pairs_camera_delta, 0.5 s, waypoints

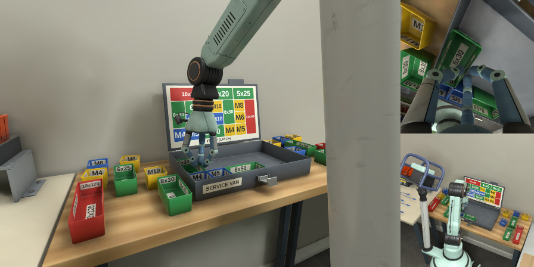R -2 83 575, -6 98 17, 91 -2 42, 12, tips 0 -15 146, 11 7 145, -12 8 146. Base. Camera 268, 0 -97 -23

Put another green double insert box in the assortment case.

position x=-41 y=-31 z=-15 rotation rx=+0.6 ry=+0.2 rz=-0.8 grip=+3 thumb thumb_x=+0 thumb_y=-1 thumb_z=+0 index index_x=+2 index_y=+0 index_z=+1 middle middle_x=-2 middle_y=+0 middle_z=+0 | base forward=+0 left=+0 turn_left=+0.0
